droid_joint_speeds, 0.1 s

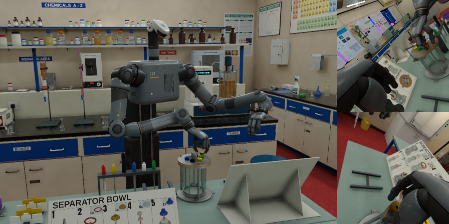R joints 9 21 -60 118 -6 -74 40, 403 49 216, 1 0 -100, 88 47 1, 19, tips 16 22 124, 26 71 125, 6 43 75, -13 41 67. L joints 7 37 15 93 91 -91 -69, 509 343 281, 12 -33 -94, -31 88 -35, 33, tips 17 -22 123, 26 -71 124, 6 -71 124, -13 -40 67. Torso joints 829. Base. Camera 1495 -995 730, -78 59 -20, 61 79 -2

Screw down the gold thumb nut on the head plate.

[0.15, 0.25, 0.21, 0.00, 0.36, 0.13, -0.07, 0.81, 0.000, 0.000, 0.000, 0.000, 0.000, 0.000, 0.000, 0.000, 0.000, 0.000, 0.000, 0.000, 0.01, 0.01, 0.00, 0.00, 0.01, -0.01, 0.01, 0.66, 0.000, 0.000, 0.000, 0.000, 0.000, 0.000, 0.000, 0.000, 0.000, 0.000, 0.000, 0.000, -0.008, 0.000, 0.000, 0.02]
